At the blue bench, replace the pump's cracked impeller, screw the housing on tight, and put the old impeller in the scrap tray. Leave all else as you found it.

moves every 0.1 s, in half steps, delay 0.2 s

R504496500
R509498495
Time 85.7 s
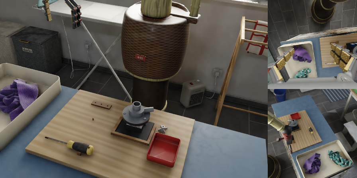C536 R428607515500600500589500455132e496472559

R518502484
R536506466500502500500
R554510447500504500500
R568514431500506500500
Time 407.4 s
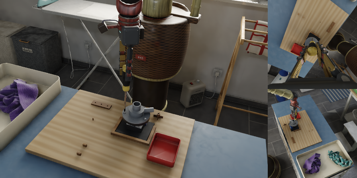C536 R497617437500600499480500598031e519486520

R500514500500550500500
R500508498500594500500
R496506496500616500500
R492506495500620500500
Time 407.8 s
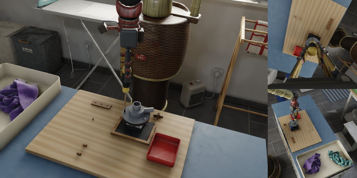C536 R497619436499600500527500596031e519488519

R492506499498620500500
R492504501498622502500
R492504503498622502500
R491504505498620502500
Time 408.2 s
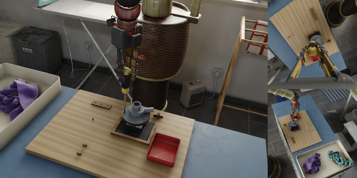C536 R496619435500600501587499549031e518489517

R491504507498620502500
R491504507500622502500
R493504509500622502500
R497504510500620504500
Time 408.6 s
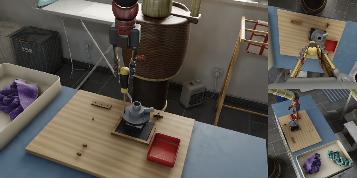C536 R495619435501600501588499452031e517489518

R495504514500620502500
R497504512500620502500
R499504510502622502500
R503504510502622502500
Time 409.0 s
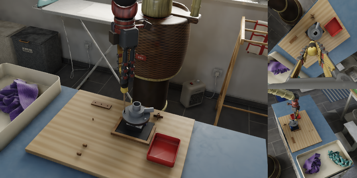C536 R495619436501600500518499402031e517488519

R501504512500620500500
R503504510500620500500
R505504511500622500500
R507504509500620500500
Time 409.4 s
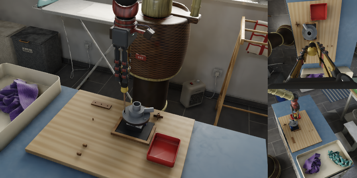C536 R495619437500600499443499418031e517487520

R504504504500620498500
R502504502500614498500
R500504502500572498500
R500504502500526500500
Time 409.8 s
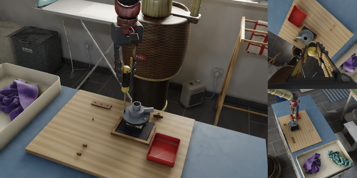C536 R496619438500600500400500491031e518487520

hold
hold
R500494504
R496484504498492500500
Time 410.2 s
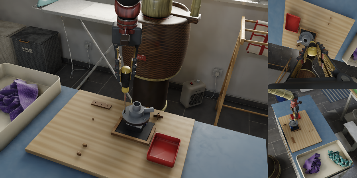C536 R496619437500600500400500503031e518487519

R496482504498450500500
R496488502500406500500
R494496503500386500500
R496496502500382500500
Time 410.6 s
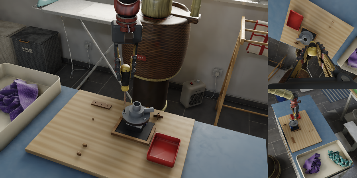C536 R496617437500600500406500467031e518486520

R496496500500380500500
R496496500500380500500
R498496500500380500500
R500494500500380500500
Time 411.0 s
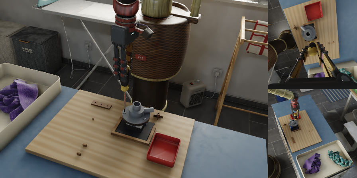C536 R495617437500600500467500406031e518487520

R500494500500380500500
R500496500500382500500
R502496500500382500500
R502496500500380500500
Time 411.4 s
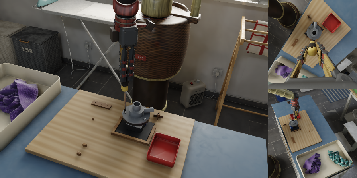C536 R495617436500600500553500415031e518487519

R502496500500380500500
R504496500500380500500
R504496502500380500500
R504498504500380500500
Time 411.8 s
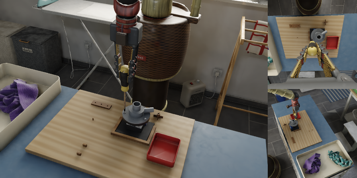C536 R496617435500600501599500488031e518487519

R503496508498380500500
R503496508498380500500
R501496506500380500500
R499496506500380500500
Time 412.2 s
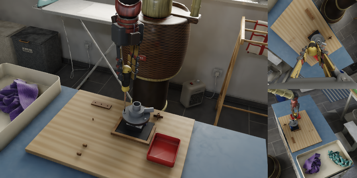C536 R497617436500600500563500578031e519486520

R499496506500382500500
R499496506500390500500
R500496504500430500500
R500496504500474500500
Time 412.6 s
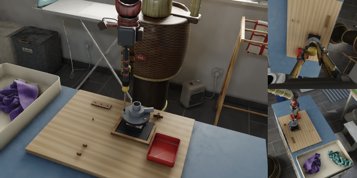C536 R497617436500600500492500600031e519486520

Re500512498
hold
hold
R502500504
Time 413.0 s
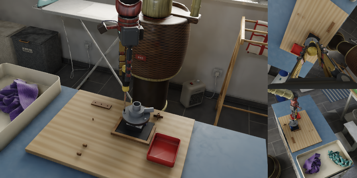C536 R497617436500600500480500598031e519487520

R502502504
R502508504
R499512506498506500500
R500508502498544500500
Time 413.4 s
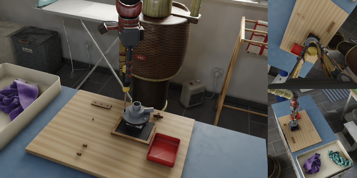C536 R497618437500600500481500598031e519487520

R498508498500588500500
R496508496500608500500
R493506493500610500500
R490506499498612500500
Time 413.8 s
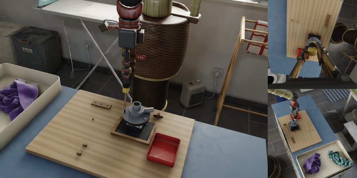C536 R497619436499600500533500594031e519488518

R492506499498612502500
R490506503498612502500
R489506505498612502500
R491506507498612504500
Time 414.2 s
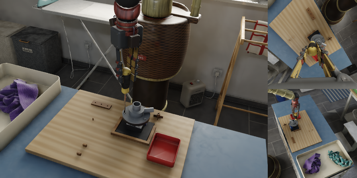C536 R496619435501600501592499539031e517489517

R493506505500612504500
R493504507500612504500
R491504509500610502500
R493504511500612502500
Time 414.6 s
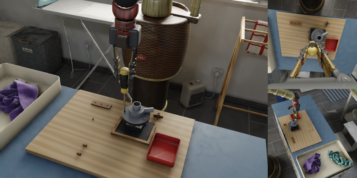C536 R495619435501600501591500458031e517489517

R495504512500612502500
R497504514500612502500
R499504514500614502500
R501504508502614502500
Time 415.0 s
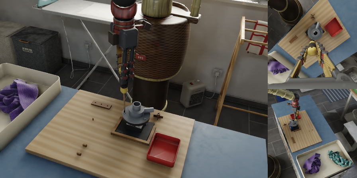C536 R494619436501600500532499405031e517488519

R501504508502608500500
R500504504502570500500
R499504506500528500500
hold
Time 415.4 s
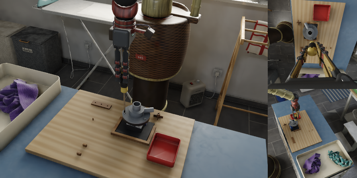C536 R495619437500600500465500406031e517488519

hold
hold
R498504504500502500500
R498502502500498500500
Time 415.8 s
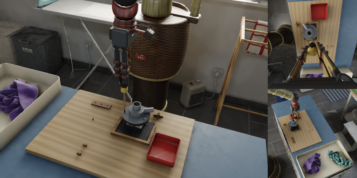C536 R495619437500600500464500407031e517488519

R498498502500494500500
R498488504498494502500
R492476503498496502500
R479464494501498506500
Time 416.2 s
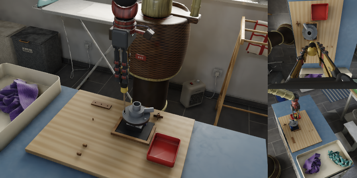C536 R494618437500600500467500406031e517488519

R463464488503498510500
R440474478505500515500
R425486470506502519500
R419506465508502521500
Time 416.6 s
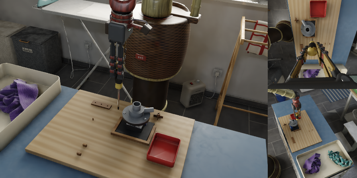C536 R485612433492600503467500405031e516488518

R421522464508502523500
R423538466508502523500
R425546470506500523500
R424554472506500523500
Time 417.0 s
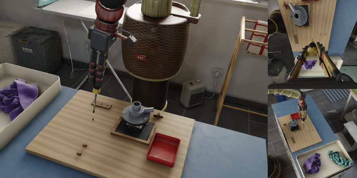C536 R470617425479597509466501406031e512498507

R424558472506500523500
R424560472506500523500
R428560472504500523500
R436556475504500519500
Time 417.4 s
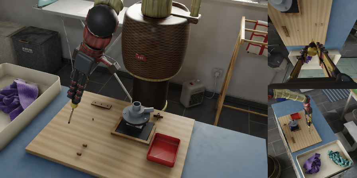C536 R451631417462591515465501406031e507514496

R450550483503500514500
R469540491501500510500
R486532499499500506500
R498520504
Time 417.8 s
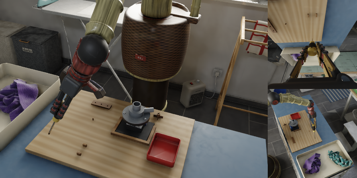C536 R442642413454587518464500407031e504528489

R502514504
R508510499
R519512494
R531524491
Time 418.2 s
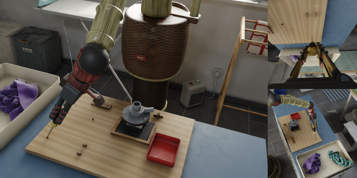C536 R443645413453586518464500407031e504531488

R539534490
R539542490
R539548490
R535552494
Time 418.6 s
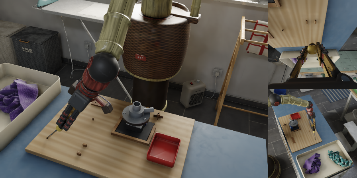C536 R450651410452586518464499407032e508536485

R531554495
R526554497
R522552498
R516546498
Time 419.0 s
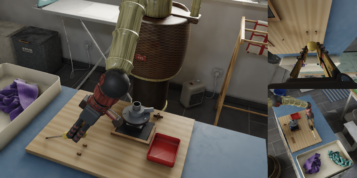C536 R458665407452586518464500407032e511545481

R510542499
R508536501
R504526500
R502516500
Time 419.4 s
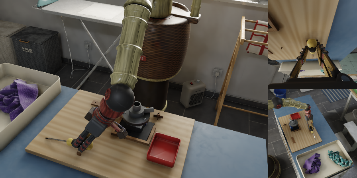C536 R460673406453586518464500407032e512554479

R502510504498498498520
hold
hold
R500502504
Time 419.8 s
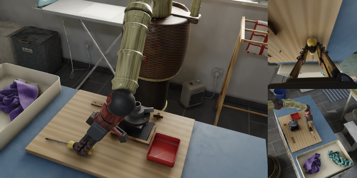C536 R461675406452586518465500406031e512556479

hold
hold
hold
hold
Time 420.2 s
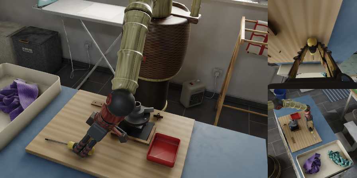C536 R461676406453587518465500406051e512556479

hold
hold
R498490504
R499478506500500500478
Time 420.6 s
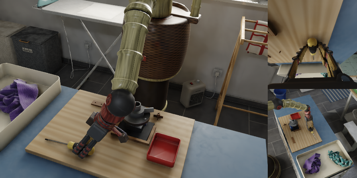C536 R461676406453587518465500406051e512556479

R507458511500500498500
R518442516500498496500
R537430530501494492500
R554426542501490488500
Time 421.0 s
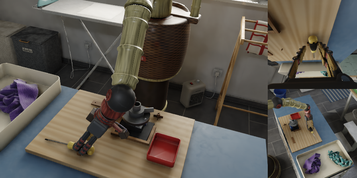C536 R462669407454587517465500406045e513548481

R567422549501488486500
R573422554502488484500
R575424554502488482500
R575430556502488482500
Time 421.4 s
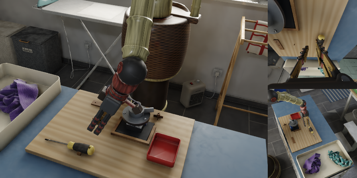C536 R476653417461591513474503403030e518524489

R578444558502486482500
R586460561502486482500
R592478566502486482500
R595490568502486484500
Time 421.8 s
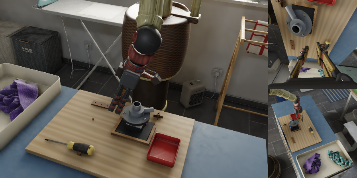C536 R494642429471595509486505401030e525506501

R597496570500486484500
R597500570500486482500
R590506566500486482500
R580520559498486484500
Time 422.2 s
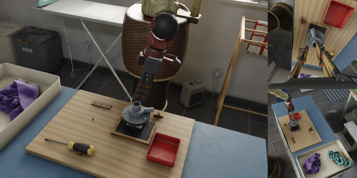C536 R515641443481598506497505400030e532496511

R562548545498486484500
R543574533498486484500
R526594521498486484500
R515596512497488486500
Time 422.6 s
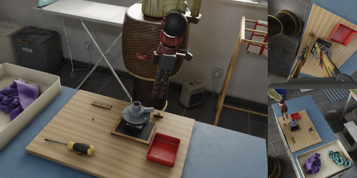C536 R529651453492600502509503400030e535497513

R509574509497490490500
R505546507497494494500
R503518506496498496500
R501504506
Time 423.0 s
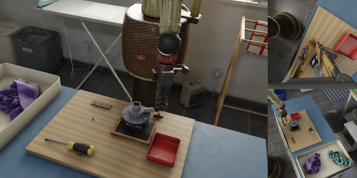C536 R532668454499600500517501401030e534506506

hold
hold
hold
hold
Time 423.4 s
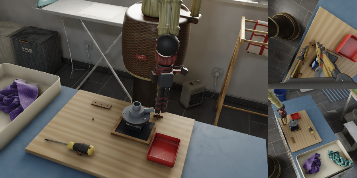C536 R532668455500600500516500401030e534507506

R498496502
R498496500
hold
R500496502
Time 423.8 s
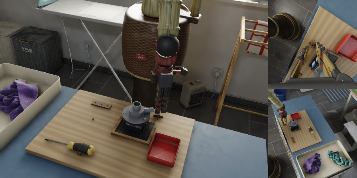C536 R532668454500600500516500401030e533507506

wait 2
R500502504
R500508504
R500516504500498500500
R500520502
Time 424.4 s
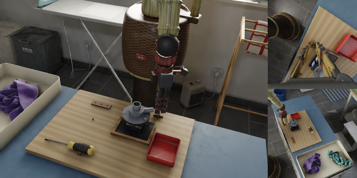C536 R532669454500600500516500401030e533508505

R500522504
R500518504
R500512504
R500506502
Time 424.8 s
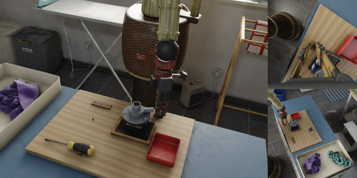C536 R532674454500600500517500402030e534512503

hold
hold
R500496504500500500470
hold
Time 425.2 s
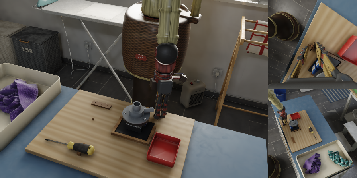C536 R532676454500600500517500402030e534513502

hold
hold
hold
hold
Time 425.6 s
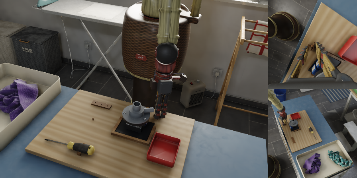C536 R532676454500600500517500402019e534513502

hold
hold
hold
hold
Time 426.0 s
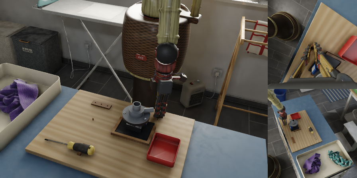C536 R532676454500600500517500402011e534513502

R498496502
R498490502
R500480502
R500474504
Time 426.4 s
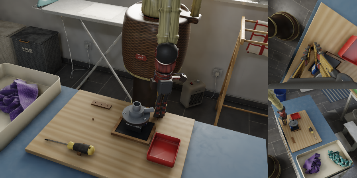C536 R532675454500600500517500402011e534512502

R500472504
R500474504
R500476502
R498486502
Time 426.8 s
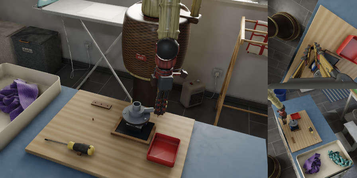C536 R532670454500600500517500402011e534508505

hold
hold
hold
hold
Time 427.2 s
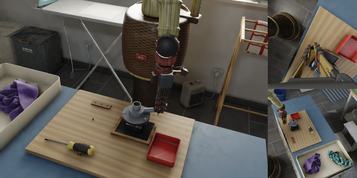C536 R532669454500600500517500402011e534507505

hold
R500496504
R500496504
R500496504
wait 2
R500484500
R501468494
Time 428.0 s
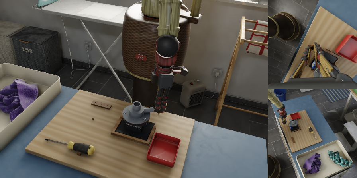C536 R532669455500600500517500402011e534507505

R499444486
R500426480
R501418470
R502426460
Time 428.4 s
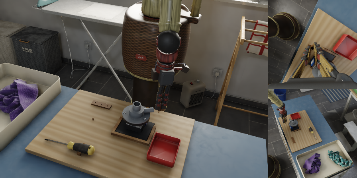C536 R532660452500600500517500402011e534501509

R502452444
R503480428
R502510418
R503530414
